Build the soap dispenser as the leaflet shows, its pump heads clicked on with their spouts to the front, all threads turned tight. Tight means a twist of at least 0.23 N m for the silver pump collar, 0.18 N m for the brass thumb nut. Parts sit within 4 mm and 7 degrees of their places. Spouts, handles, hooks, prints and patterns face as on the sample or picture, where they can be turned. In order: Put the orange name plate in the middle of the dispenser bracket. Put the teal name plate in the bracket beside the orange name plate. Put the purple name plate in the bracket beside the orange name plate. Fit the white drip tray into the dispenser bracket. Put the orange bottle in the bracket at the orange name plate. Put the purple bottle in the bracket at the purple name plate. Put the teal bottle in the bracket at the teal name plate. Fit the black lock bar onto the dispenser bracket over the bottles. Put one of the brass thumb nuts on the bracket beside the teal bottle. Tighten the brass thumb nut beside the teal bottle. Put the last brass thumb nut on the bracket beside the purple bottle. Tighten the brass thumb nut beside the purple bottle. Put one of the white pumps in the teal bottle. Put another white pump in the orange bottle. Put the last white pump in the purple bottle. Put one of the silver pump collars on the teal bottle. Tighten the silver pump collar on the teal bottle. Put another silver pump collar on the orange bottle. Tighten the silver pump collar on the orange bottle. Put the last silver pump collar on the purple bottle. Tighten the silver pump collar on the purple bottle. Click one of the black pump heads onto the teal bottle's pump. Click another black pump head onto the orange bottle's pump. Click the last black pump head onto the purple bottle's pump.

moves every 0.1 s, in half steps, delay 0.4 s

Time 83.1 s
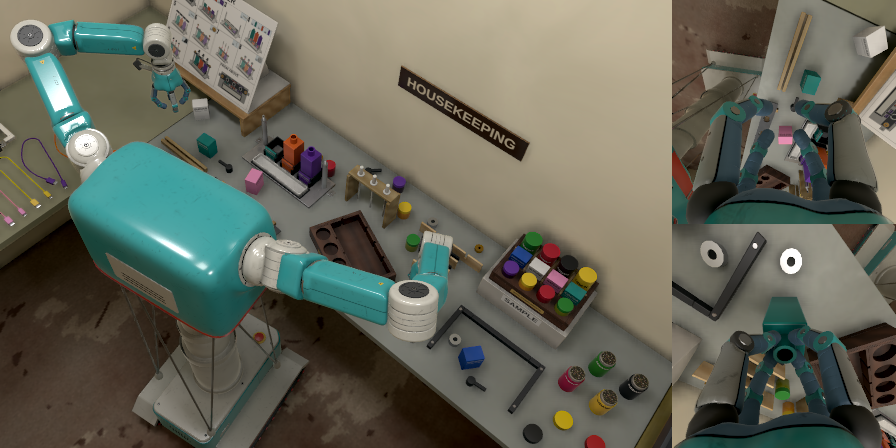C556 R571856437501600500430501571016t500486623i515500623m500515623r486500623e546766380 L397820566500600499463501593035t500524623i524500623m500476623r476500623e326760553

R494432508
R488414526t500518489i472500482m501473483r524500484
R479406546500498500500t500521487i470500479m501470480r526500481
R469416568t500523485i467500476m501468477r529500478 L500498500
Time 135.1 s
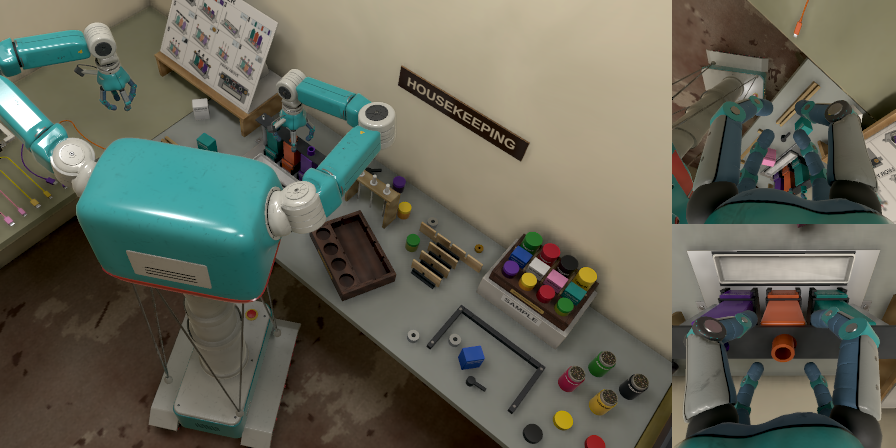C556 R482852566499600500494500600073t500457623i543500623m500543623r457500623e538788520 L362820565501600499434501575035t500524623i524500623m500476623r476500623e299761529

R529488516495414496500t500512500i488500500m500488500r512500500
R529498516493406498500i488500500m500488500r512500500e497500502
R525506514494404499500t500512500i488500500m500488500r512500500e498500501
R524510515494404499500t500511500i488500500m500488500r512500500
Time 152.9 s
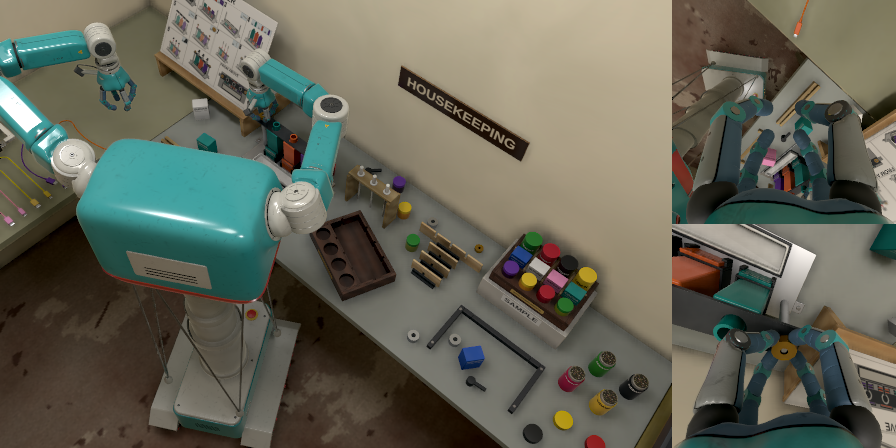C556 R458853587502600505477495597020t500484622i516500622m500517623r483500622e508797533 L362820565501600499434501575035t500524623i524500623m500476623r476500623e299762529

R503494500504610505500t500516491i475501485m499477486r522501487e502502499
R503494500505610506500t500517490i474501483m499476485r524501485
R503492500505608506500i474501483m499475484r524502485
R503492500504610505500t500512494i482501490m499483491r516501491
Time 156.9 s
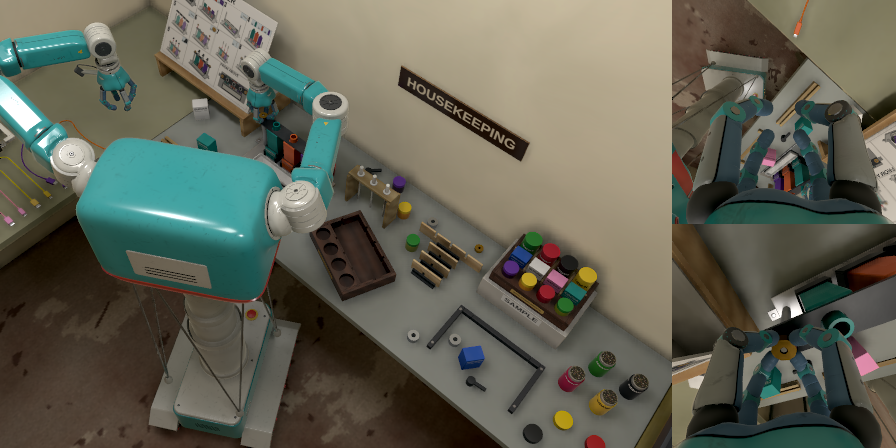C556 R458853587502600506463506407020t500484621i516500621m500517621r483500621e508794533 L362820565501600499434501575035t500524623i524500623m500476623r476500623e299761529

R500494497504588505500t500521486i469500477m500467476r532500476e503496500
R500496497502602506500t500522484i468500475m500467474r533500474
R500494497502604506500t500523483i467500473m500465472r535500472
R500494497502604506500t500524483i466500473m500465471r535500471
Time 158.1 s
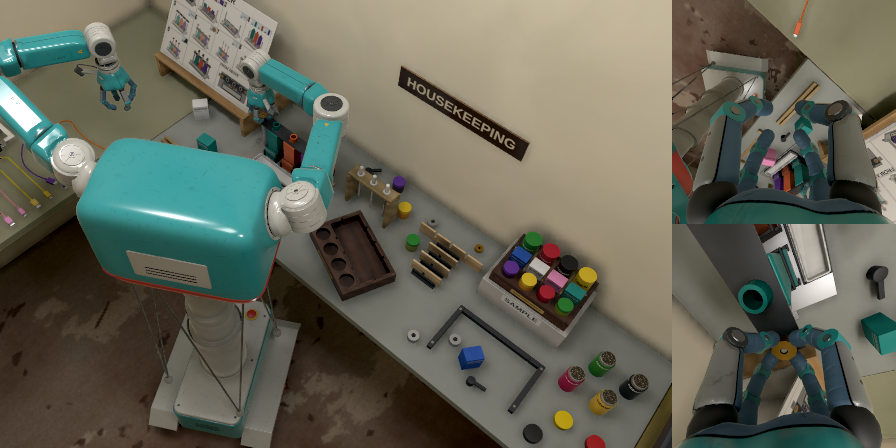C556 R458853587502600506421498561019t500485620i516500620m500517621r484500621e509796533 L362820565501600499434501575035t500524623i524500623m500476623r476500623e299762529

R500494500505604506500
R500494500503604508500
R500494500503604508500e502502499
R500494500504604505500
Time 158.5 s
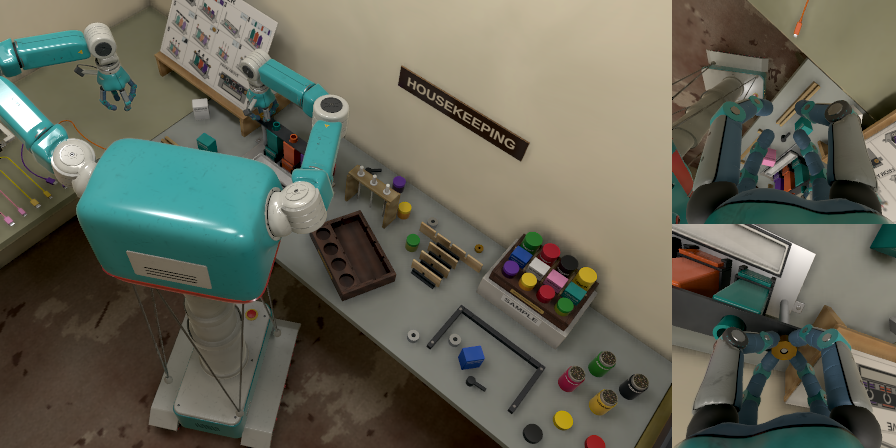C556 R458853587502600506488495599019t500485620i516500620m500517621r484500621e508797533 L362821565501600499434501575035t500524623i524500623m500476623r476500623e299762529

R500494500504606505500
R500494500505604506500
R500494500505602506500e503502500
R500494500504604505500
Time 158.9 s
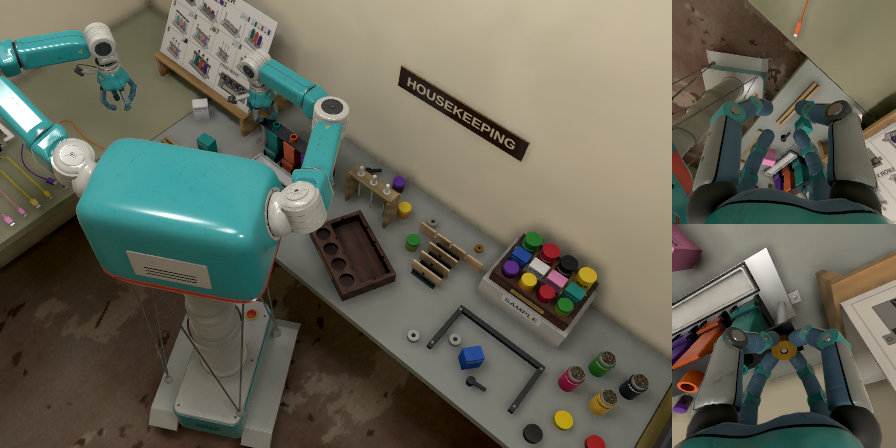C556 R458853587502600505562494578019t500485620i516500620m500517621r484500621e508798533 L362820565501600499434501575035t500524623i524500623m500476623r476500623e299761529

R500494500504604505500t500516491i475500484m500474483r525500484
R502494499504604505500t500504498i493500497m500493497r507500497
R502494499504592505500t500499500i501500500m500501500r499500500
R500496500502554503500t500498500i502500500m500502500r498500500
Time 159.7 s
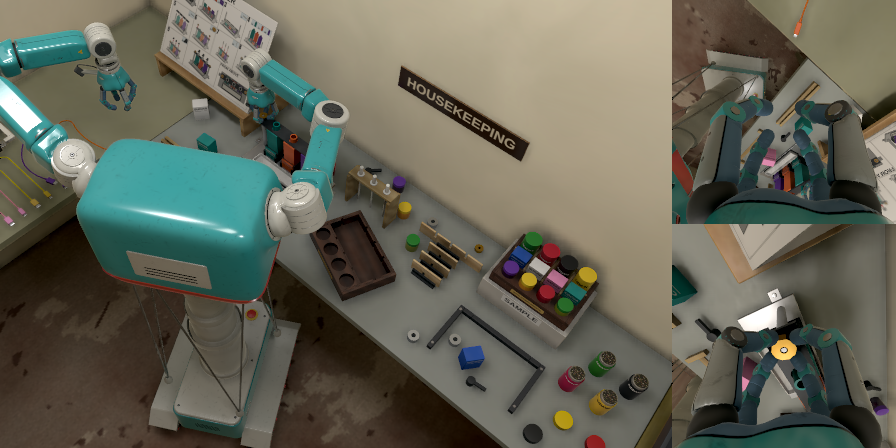C556 R458853587502600506591501459024t500482621i518500622m500520622r481500621e508801532 L362820565501600499434501575035t500524623i524500623m500476623r476500623e299762529

R500498497498390494500
R500498497498390494500
R500498497497390492500t500501500e500490500
R499498498497392492500
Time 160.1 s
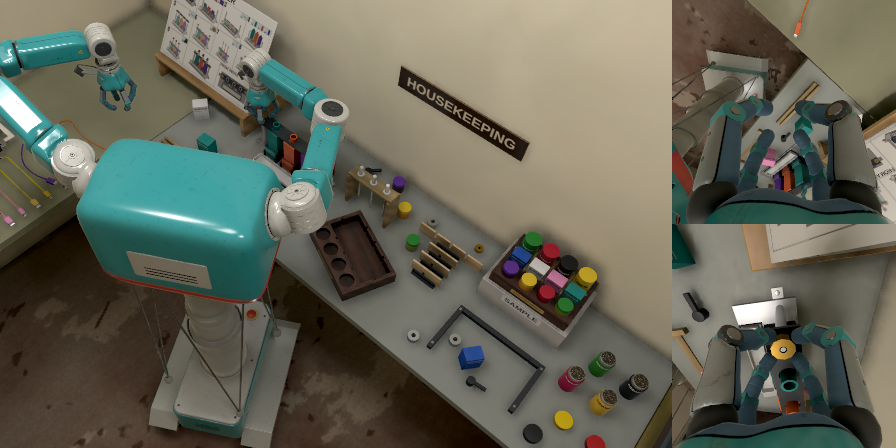C556 R458853587502600506599497514028t500480621i520500621m500521621r480500621e508800532 L362821565501600499434501575035t500524623i524500623m500476623r476500623e299762529

R499496498498392494500
R500498497496392495500
R500496497498390494500e501492502
R499496498498390494500
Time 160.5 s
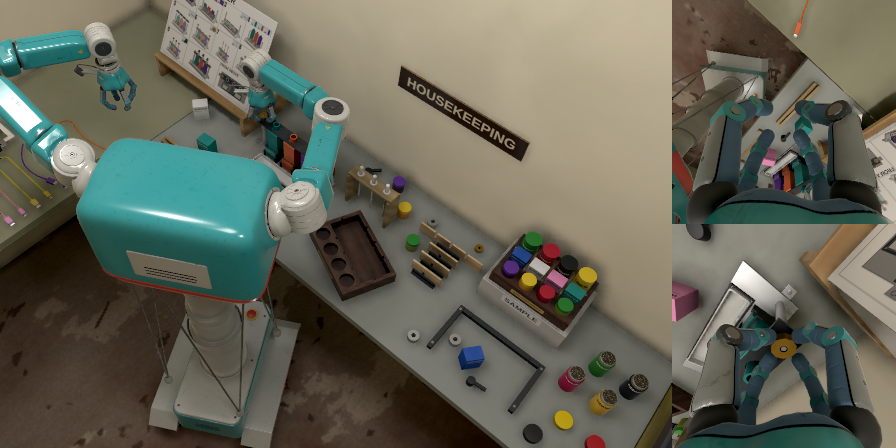C556 R458853587502600506547493588027t500481620i520500621m500521621r480500621e508798532 L362820565501600499434501575035t500524623i524500623m500476623r476500623e299761529

R499496498497390492500
R500498497497392492500
R499498498498392494500t500499501i502500501m500501501r498500500e501488502
R500498500498390494500t500496502i504500502m500503502r496500501
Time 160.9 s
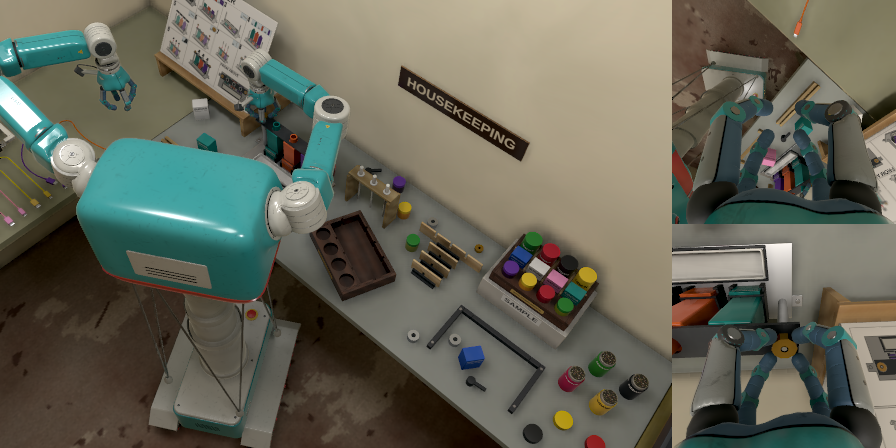C556 R458853587502600506466495594027t500481620i520500621m500521621r480500621e509797532 L362820565501600499434501575035t500524623i524500623m500476623r476500623e299761529

R502496499498390494500t500496502
R500496497498392494500t500496501i504500501m500503501r496500501
R499498498497392492500t500502501i497500501m500496500r502500501
R499498498497392492500m500496500r505500501
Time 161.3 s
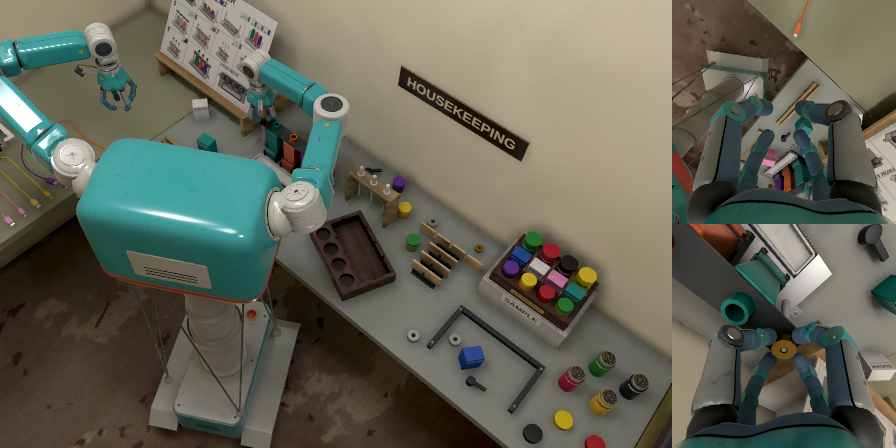C556 R458853587502600506407500538031t500479622i522500622m500523622r478500622e508795533 L362821565501600499434501575035t500524623i524500623m500476623r476500623e299762529

R499496498498392494500e500494500
R500496497498392494500t500504500i495500500m500496500
R500496497498404494500t500504500i495500500m500496500r504500500
R500498497498442497500t500502499i497500499m500497499r503500499
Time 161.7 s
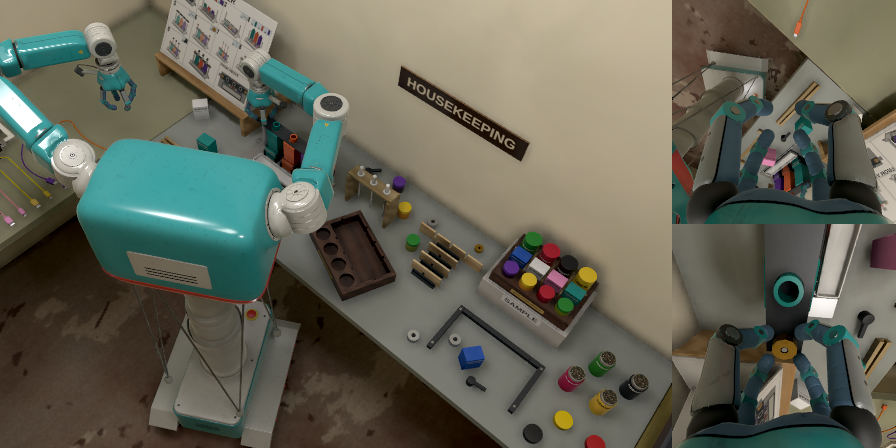C556 R458853587502600506409505458029t500479623i521500623m500521623r479500623e508795533 L362820565501600499434501575035t500524623i524500623m500476623r476500623e299762529

R499498498500480500500t500509496i486500493m500487494r515500493
Rt500515491i478500486m500478487r524500486
Rt500516491i477500486m500478487r524500486
Rt500514492i478500487
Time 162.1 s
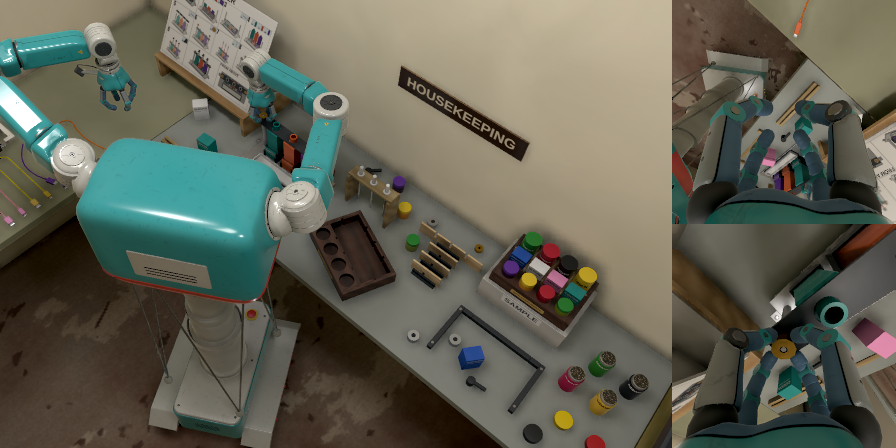C556 R458853587502600506446506416023t500482623i518500623m500518623r481500623e508794533 L362821565501600499434501575035t500524623i524500623m500476623r476500623e299761529

Rt500515492i478500487m500478487r523500486
R499496498500514500500t500515491i477500486r524500485
R500496497501552502500e498494501
R500496497504588505500
R500496497502602506500t500516491m500477486
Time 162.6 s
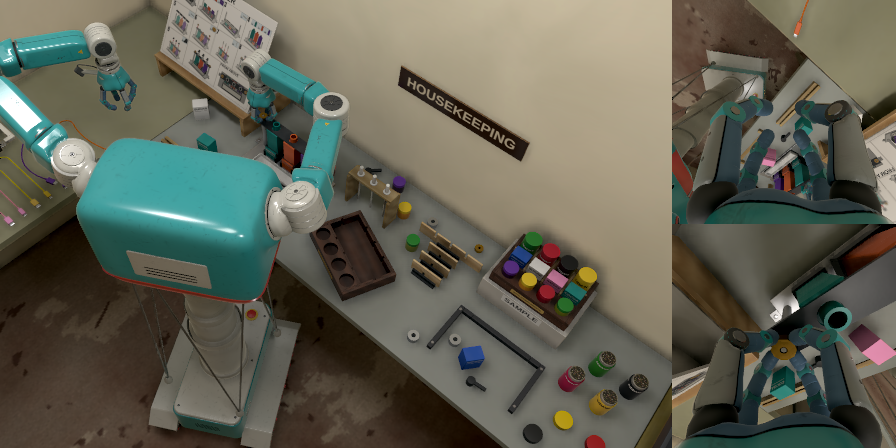C556 R458853587502600506445506417020t500484622i516500622m500517622r483500622e509794533 L362820565501600499434501575035t500524623i524500623m500476623r476500623e299761529

R500496497502604506500i476500485r525500484
R499496498502604506500m500476485
R499496498502606506500t500518489i473500482m500473482r528500481e498498501
R500496497504606505500t500519488i472500481m500472481r529500480
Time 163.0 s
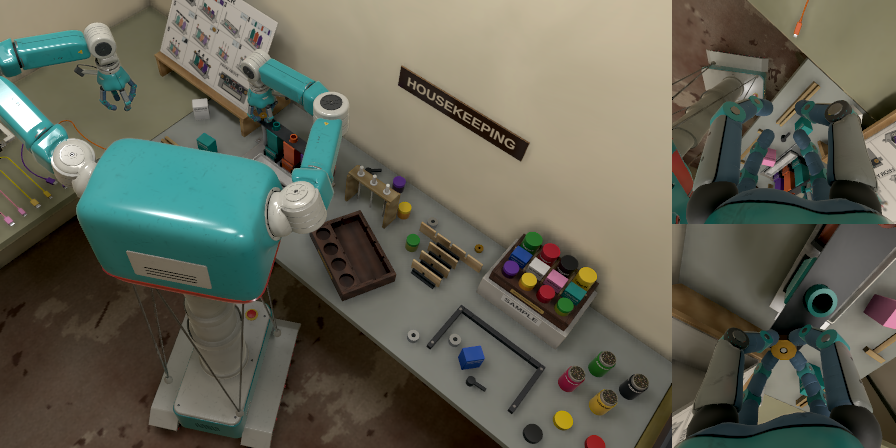C556 R458853587502600506406504467020t500484622i516500622m500517622r483500622e509794533 L362820565501600499434501575035t500524623i524500623m500476623r476500623e299762529

R499496498505606506500
R499496498503606508500
R499496498503606508500
R499496498504604505500
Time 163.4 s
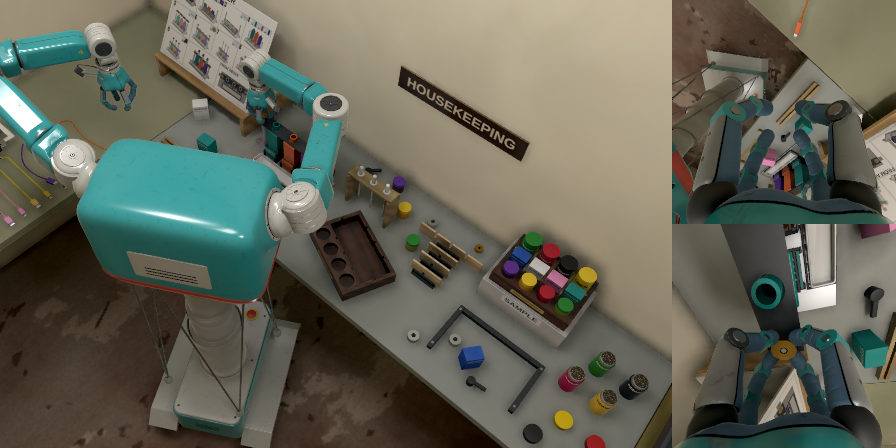C556 R458853587503600506411500545019t500484621i516500621m500517622r483500622e508795533 L362821565501600499434501575035t500524623i524500623m500476623r476500623e299762529

R499494498504598505500
R499494498502580506500e500498500
R499496498502562503500
R499496498502556503500
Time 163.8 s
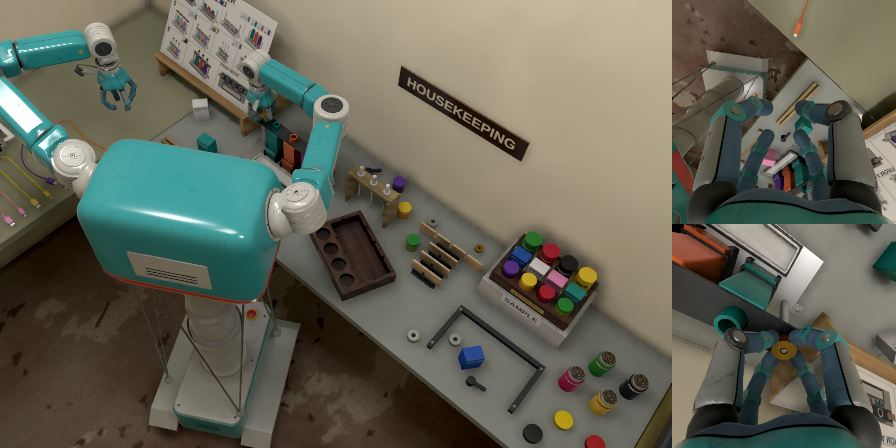C556 R458853587503600506469495595019t500484621i516500622m500517622r483500622e508797533 L362820565501600499434501575035t500524623i524500623m500476623r476500623e299762529

R499494498502554503500
R499494498502554503500
R499496498502554503500
R499496498502554503500t500518489m500471480r530500479
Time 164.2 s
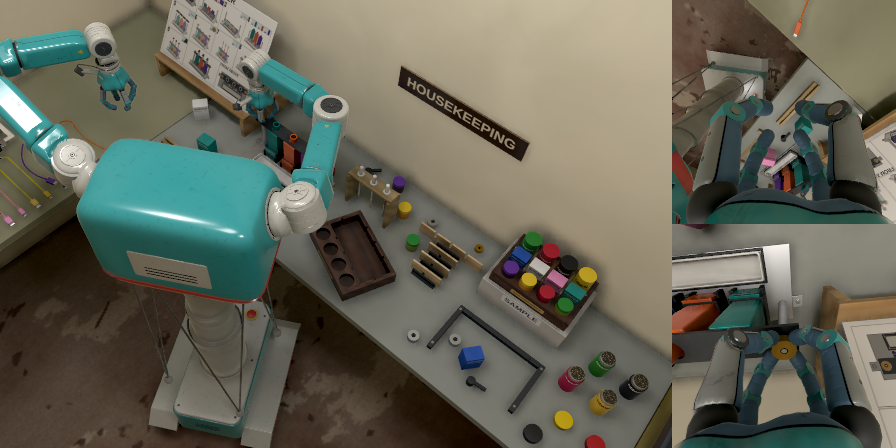C556 R458853587502600505518494598019t500484621i516500622m500517622r483500622e508797533 L362820565501600499434501575035t500524623i524500623m500476623r476500623e299762529

R500494500502554503500
R500494500502554503500
R499496498502554503500e502498499
R500494500502554503500
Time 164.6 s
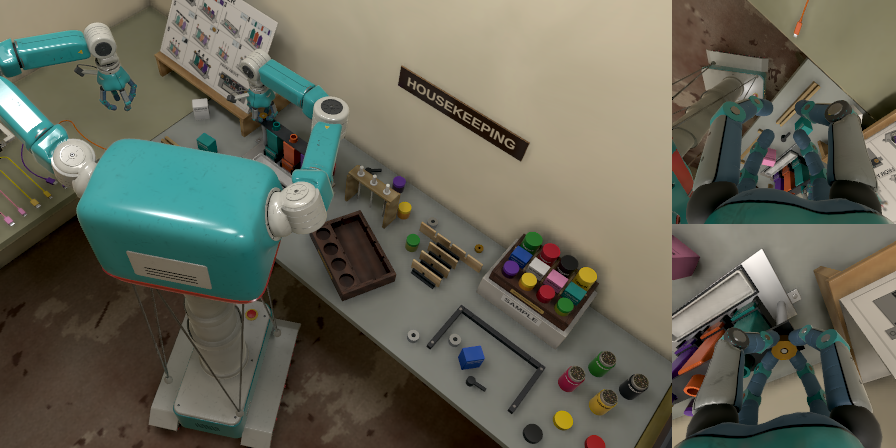C556 R458853587502600505556494583019t500484621i516500622m500517622r483500622e508798533 L362820565501600499434501575035t500524623i524500623m500476623r476500623e299762529

R500494500504556502500
R500496500504554502500t500519489i471500480m500470479r530500478
R500494500502554503500t500521486i468500476m500467474r534500474
R500494500502558503500t500524484i465500472m500464470r536500470
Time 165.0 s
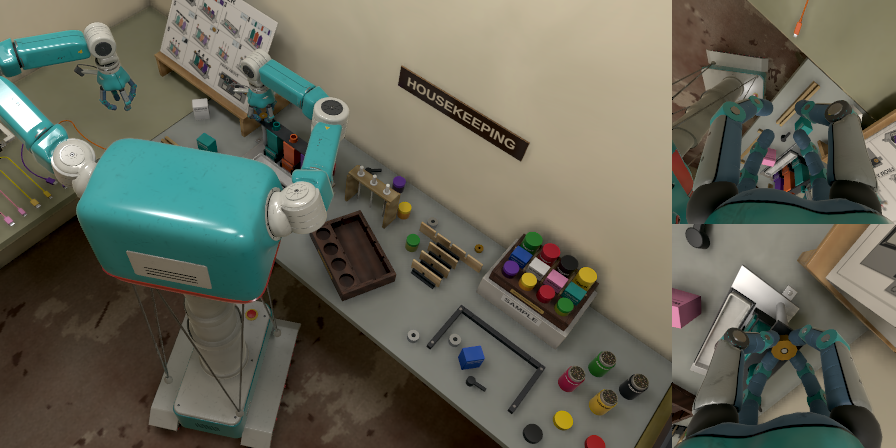C556 R458853587502600505585496552019t500484621i516500622m500517622r484500622e508798532 L362820565501600499434501575035t500524623i524500623m500476623r476500623e299761529

R500494500502560503500t500525482i463500469m500463467r538500467
R500494500502560503500
R500494500502560503500m500463468e500500500
R500494500502560503500
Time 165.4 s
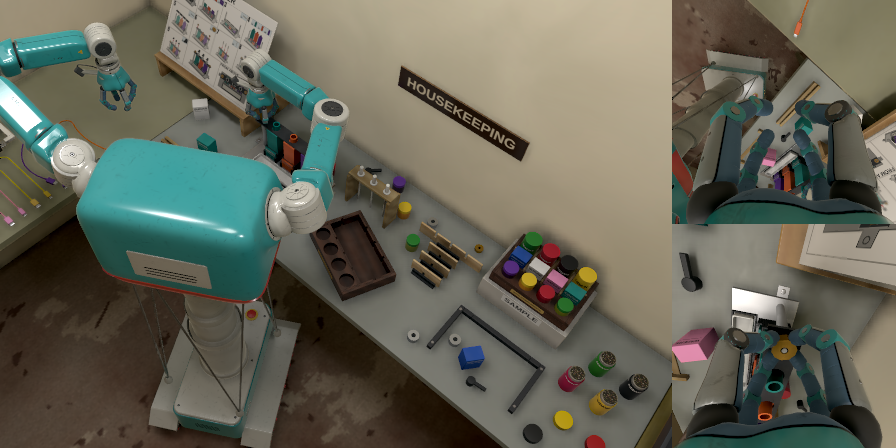C556 R458853587502600506599497512019t500484621i516500622m500516622r484500622e508800532 L362820565501600499434501575035t500524623i524500623m500476623r476500623e299762529

R500494500504552502500t500517490i474500483m500473482r528500482
R500494500503532500500t500504498i493500497m500493497r508500497
Rt500499500i501500500m500501500r499500500
R500496500500502500500t500498500i502500500m500502500r498500500
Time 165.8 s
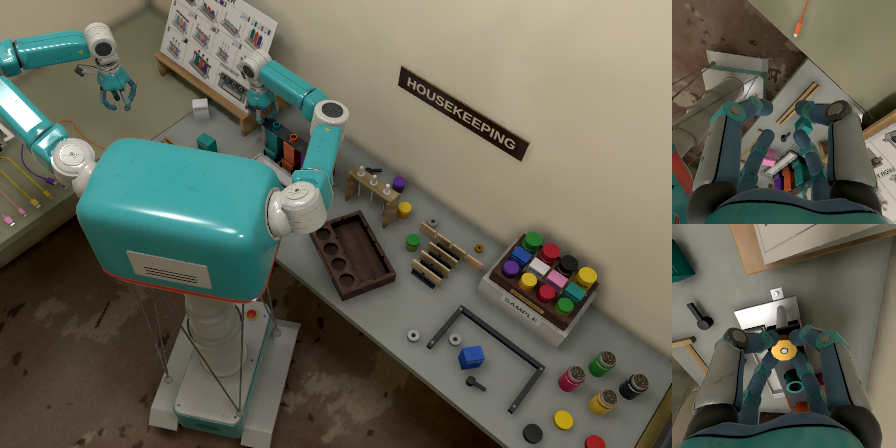C556 R458853587502600505594500467019t500485621i516500622m500516622r484500621e508801532 L362820565501600499434501575035t500524623i524500623m500476623r476500623e299762529

R500496500500488500500t500497500i503500500m500503500r498500500
R499496498500446497500t500495500i506500500m500504500r496500500
R500498497498408494500t500494501i506500500m500506500r494500500e503490500
R500498497497392492500t500495501i506500500r494500500
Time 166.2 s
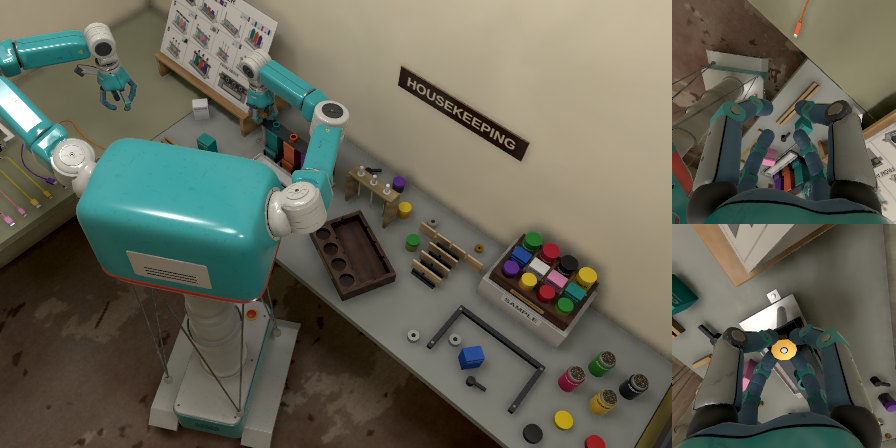C556 R458853587502600506591500459024t500482622i518500622m500519622r481500622e507801532 L362820565501600499434501575035t500524623i524500623m500476623r476500623e299762529

R500498497498392494500i504500501r496500501
R500498497498390494500t500498501m500502501
R500498497497392492500e500490500
R499498498498392494500
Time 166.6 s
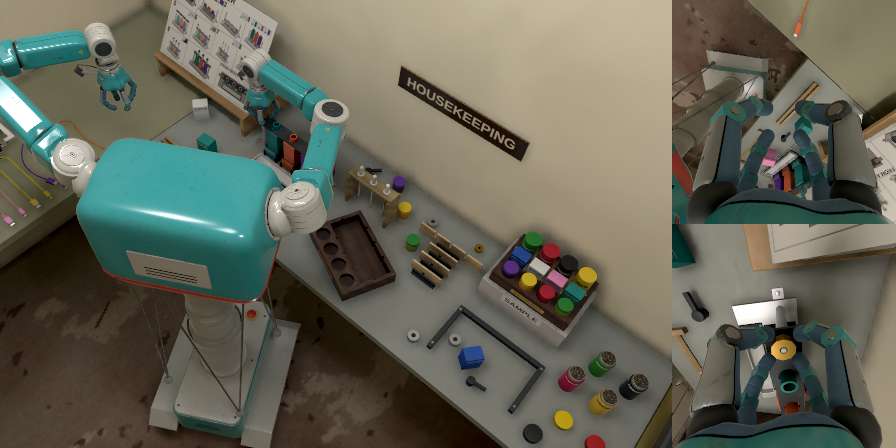C556 R458853587502600506597496526035t500476622i524500622m500525622r475500622e508799532 L362821565501600499434501575035t500524623i524500623m500476623r476500623e299762529

R499496498498392494500t500499500
R500498497497392492500
R500496497497390492500e501486502
R499496498498390494500
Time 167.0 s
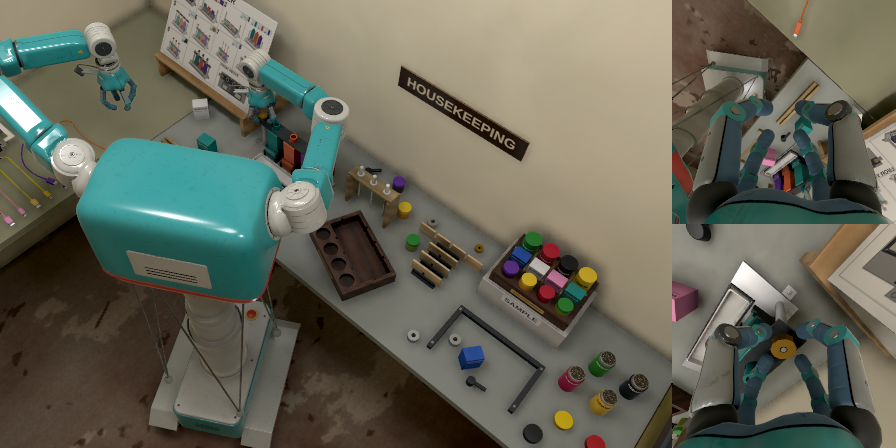C556 R458853587502600506555494583038t500474623i526500623m500526623r474500623e508798532 L362820565501600499434501575035t500524623i524500623m500476623r476500623e299761529

R499496498498392494500
R500496497497392492500
R500498497497392492500
R499498498496390495500
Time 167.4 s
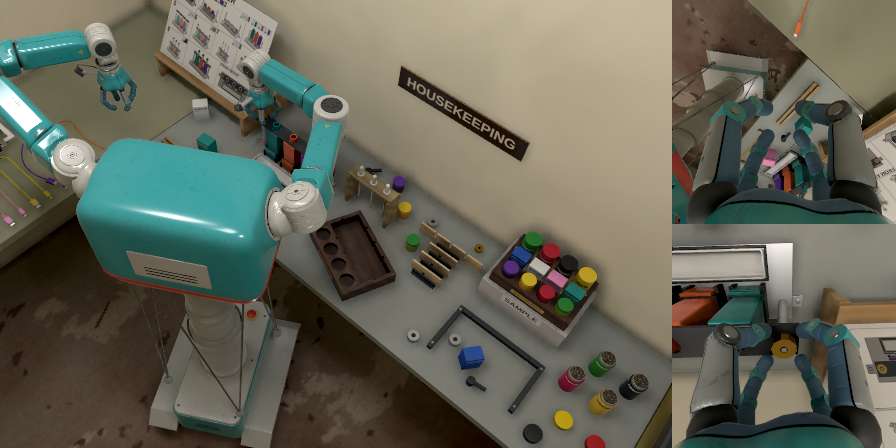C556 R458853587502600506476494597039t500474623i526500623m500526623r474500623e508796533 L362821565501600499434501575035t500524623i524500623m500476623r476500623e299762529

R499498498496390495500e500492500
R500498497498390494500
R502496499500392493500
R499498498497392492500
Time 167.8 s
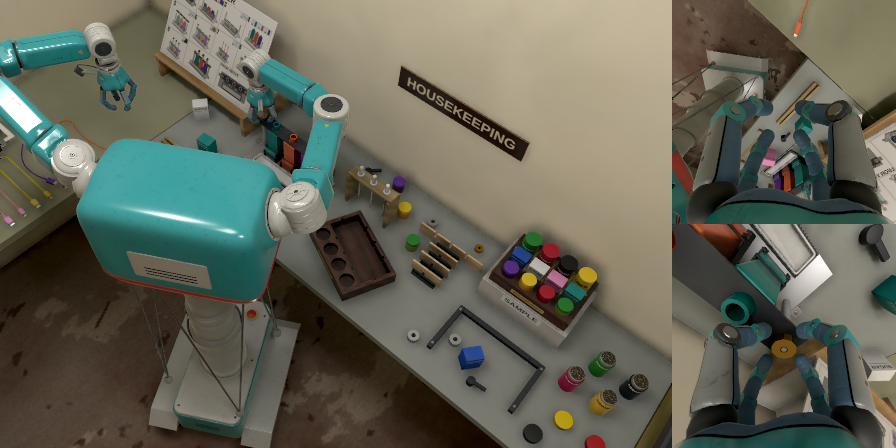C556 R458853587502600506407499538039t500474623i526500623m500526623r474500623e508796533 L362820565501600499434501575035t500524623i524500623m500476623r476500623e299762529

R499498498497392492500
R499498498498390494500e500494500
R502496499498392494500t500505500i495500500m500495500r505500500
R502496499498390494500t500510500
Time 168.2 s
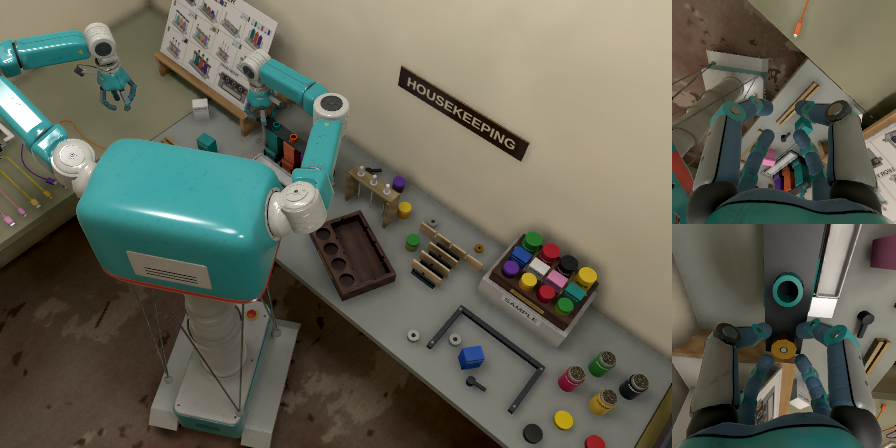C556 R458853587502600506406504467039t500474623i526500623m500526623r474500623e508795533 L362820565501600499434501575035t500524623i524500623m500476623r476500623e299762529

R499498498498390494500t500505500i494500500m500494500r505500500
R499496498498392494500t500505500i494500500m500494500r506500500e500494500
R499496498498404494500t500503500i495500500m500494500r506500500
R500496497499444496500t500505498i493500497m500493497r507500497
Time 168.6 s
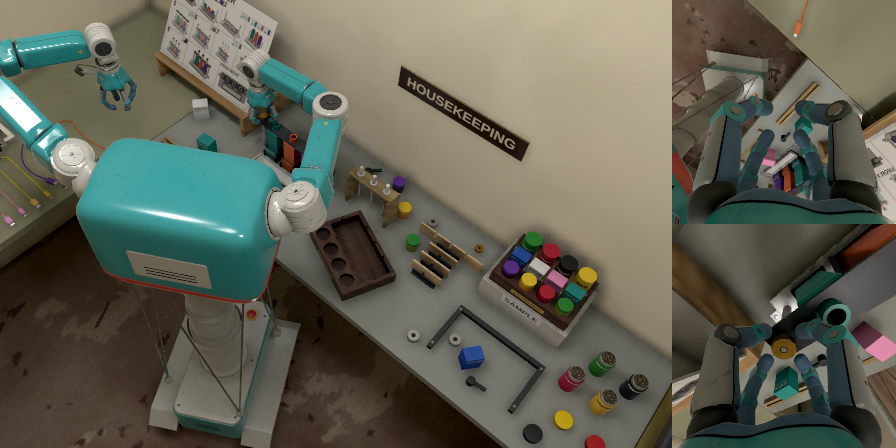C556 R458853587502600506461506408032t500478623i523500623m500523623r477500623e508794533 L362820565501600499434501575035t500524623i524500623m500476623r476500623e299761529

R500498497499480498500t500513493i481500490m500481490r518500490
Rt500517491i477500486m500478486r522500487
Rt500515492i479500488m500480488r520500488
Rt500516492i478500487m500479488r521500488
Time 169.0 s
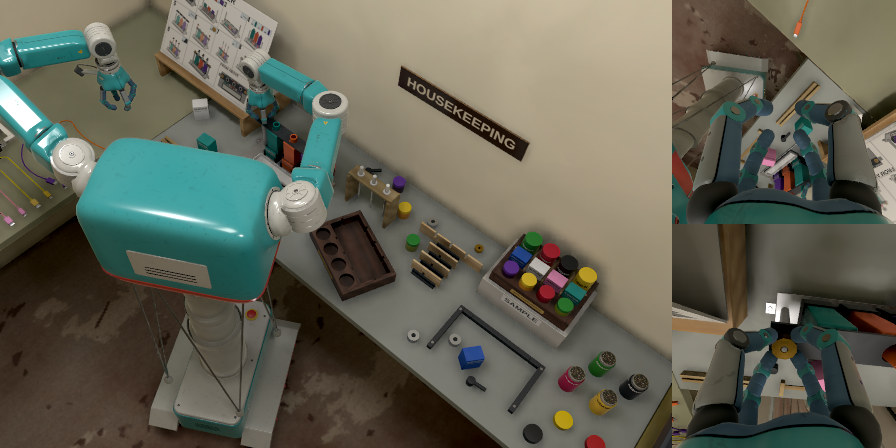C556 R458853587503600506525505403023t500482623i518500624m500518624r482500623e508793533 L362820565501600499434501575035t500524623i524500623m500476623r476500623e299761529

Rt500516491m500479488
R499496498501506502500t500521487i472500481m500473482r527500482
R500496497501528502500t500526482i466500473m500466474r533500474
R500494497502548503500i465500472m500466473r534500473
R499494498502554503500t500527481i465500471m500465472r535500472
R499494498502554503500i464500471m500465471e498496501
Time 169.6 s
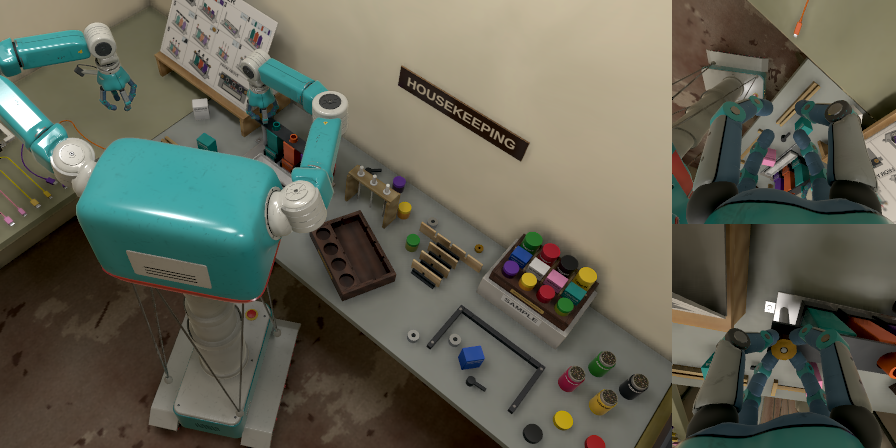C556 R458853587502600506526505404020t500484622i516500622m500517622r484500622e508793533 L362821565501600499434501575035t500524623i524500623m500476623r476500623e299761529

R499494498502554503500
R499494498501554504500t500527480i464500470m500464470r536500471
R499494498501554504500t500528479i463500469r536500470
R499494498501554502500i463500468m500463469r537500469
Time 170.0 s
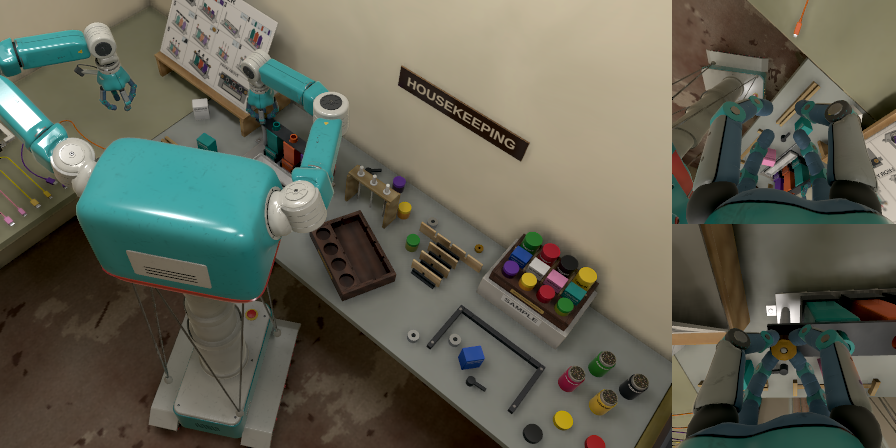C556 R458853587502600506486506401019t500484622i516500622m500516622r484500622e508794533 L362820565501600499434501575035t500524623i524500623m500476623r476500623e299761529

R499494498501554502500
R499494498502554503500
R499494498502554503500e502498499
R499494498502554503500
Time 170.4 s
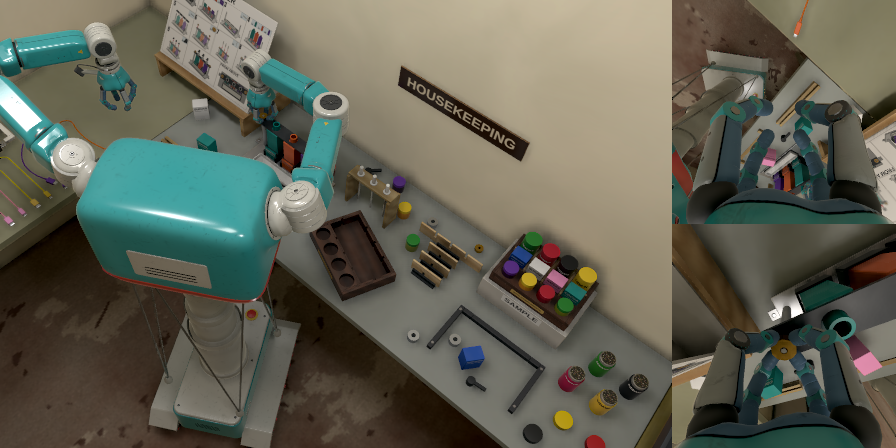C556 R458853587502600506452506413019t500484622i516500622m500516622r484500622e508794533 L362820565501600499434501575035t500524623i524500623m500476623r476500623e299761529

R499494498502554503500
R499494498502556503500
R499494498502564503500
R497494500504570505500e501496502
